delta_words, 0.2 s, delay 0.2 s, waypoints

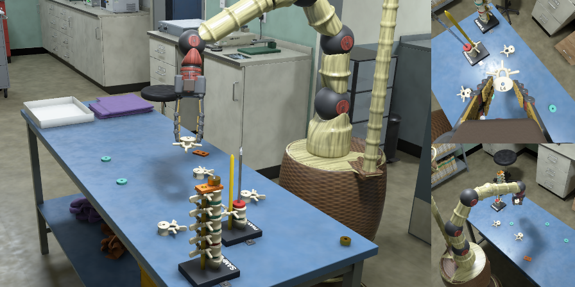R -72 525 1473, -2 93 -37, -100 0 5, 48. Base. Camera 749, 1 35 94, 100 -2 0

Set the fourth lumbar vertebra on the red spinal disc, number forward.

R right 46 up 52 near 54 cw 33 close 11 B500500499
